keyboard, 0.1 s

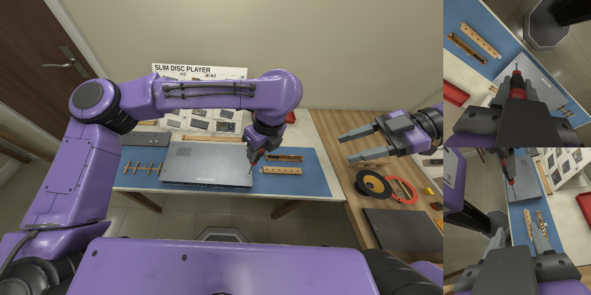R 344 331 227, -70 71 5, 7 0 100, 55. L 105 379 238, 0 100 0, -86 0 -51, 30. Base. Head 2 55. Camera 589, 0 82 57, 100 0 0

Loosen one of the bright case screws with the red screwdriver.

L> w1 e13 x30
